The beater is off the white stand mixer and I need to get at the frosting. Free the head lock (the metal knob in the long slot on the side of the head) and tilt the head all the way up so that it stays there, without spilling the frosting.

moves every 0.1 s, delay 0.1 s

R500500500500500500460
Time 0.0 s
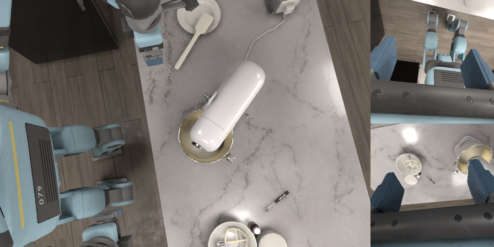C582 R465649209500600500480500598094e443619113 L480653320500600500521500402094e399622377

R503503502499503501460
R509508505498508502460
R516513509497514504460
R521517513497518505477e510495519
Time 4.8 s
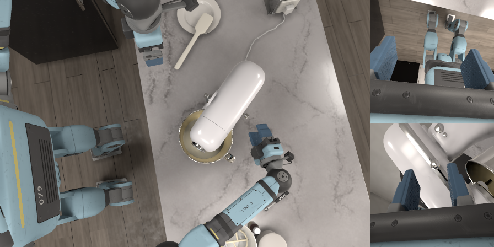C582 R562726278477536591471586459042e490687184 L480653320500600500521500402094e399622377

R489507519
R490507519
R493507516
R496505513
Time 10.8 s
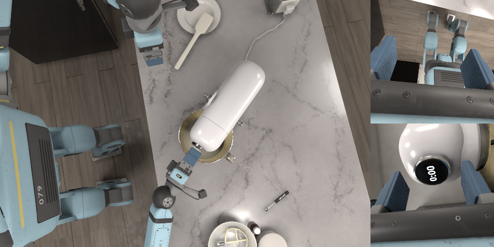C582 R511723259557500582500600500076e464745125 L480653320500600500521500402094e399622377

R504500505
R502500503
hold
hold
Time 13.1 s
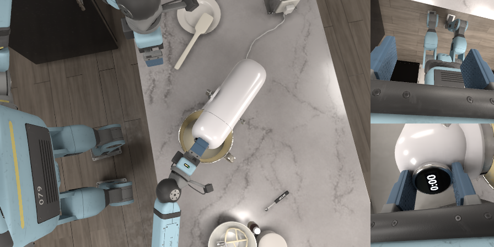C582 R515714265556521580488598484053e477726130 L480652320500600500521500402094e399622377

R512463517490500507500
R512466518490500507500
R513468519489500507500
R514470520489500507500
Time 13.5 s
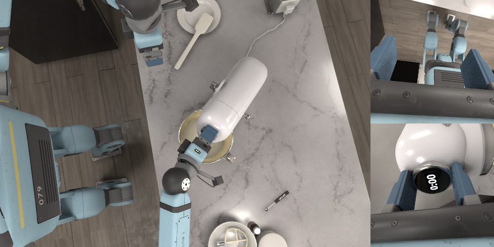C582 R520700272552542574476591466053e486702138 L480652320500600500521500402094e399622377

R515472521489500507500
R516474521490500507500
R516475522490500507500
R515478521490500506500
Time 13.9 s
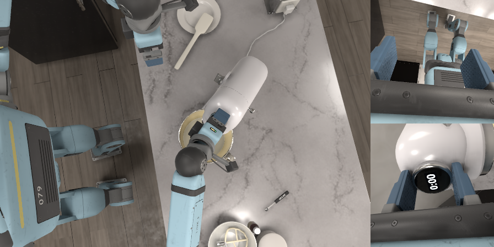C582 R527690281545561565465579450052e490685152 L480652320500600500521500402094e399622377

R514481520491500506500
R511486516493500505500
R509490513495500503500
R506493509496501502500
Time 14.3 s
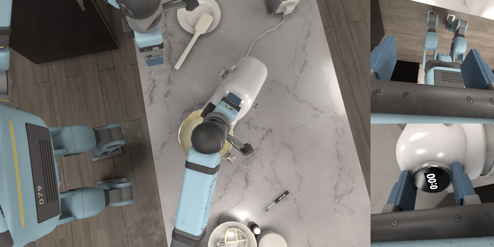C582 R532684289539573556458568440052e491675168 L480653320500600500521500402094e399622377

R504495506497501502500
hold
hold
R499502499500500500535
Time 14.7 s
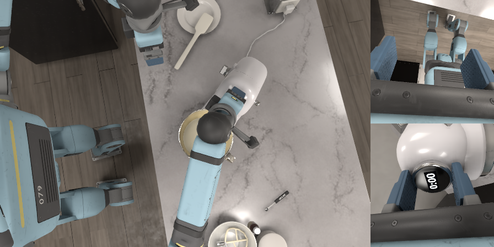C582 R534682292538576553456565438052e490673174 L480653320500600500521500402094e399622377

hold
hold
hold
hold
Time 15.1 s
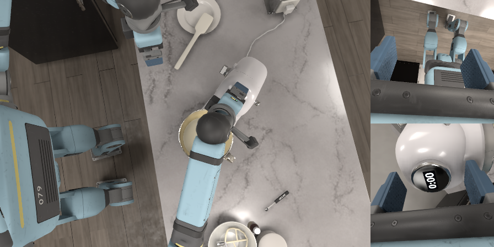C582 R534682292538576553456565438087e490673174 L480653320500600500521500402094e399622377

hold
R499499499500500500507
R497494496
R493488490
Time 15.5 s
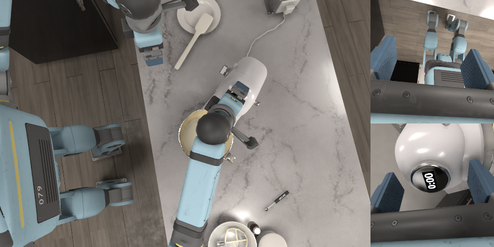C582 R534682291538576553456565438094e490673174 L480653320500600500521500402094e399622377

R487482481
R481476473e497486472
R477476469
R477479469
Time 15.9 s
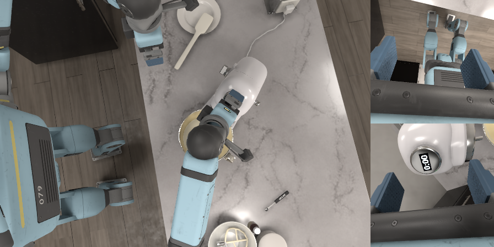C582 R526672280538576553457565438094e489668162 L480653320500600500521500402094e399622377

R480485473
R485491479
R492495488
hold
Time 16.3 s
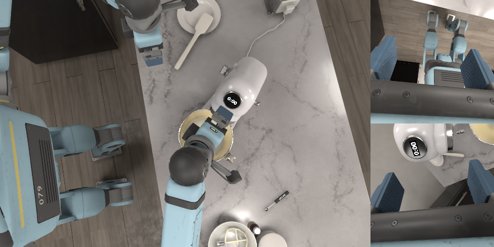C582 R520667271538576553456565438094e488666154 L480652320500600500521500402094e399622377

hold
hold
hold
hold
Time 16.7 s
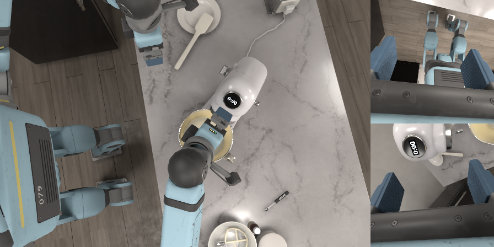C582 R519667271538576553456565438094e488666153 L480653320500600500521500402094e399622377

hold
hold
hold
hold
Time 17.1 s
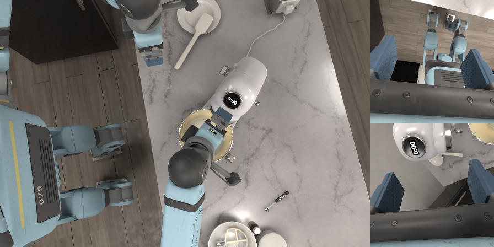C582 R519667271538576553456565438094e488666153 L480653320500600500521500402094e399622377

hold
hold
hold
hold
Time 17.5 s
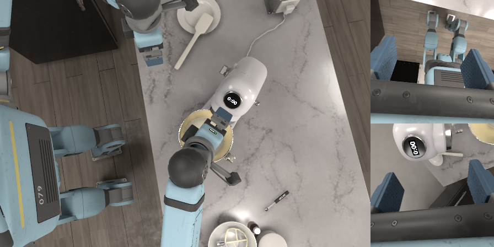C582 R519667271538576553456565438094e488666153 L480653320500600500521500402094e399622377

done
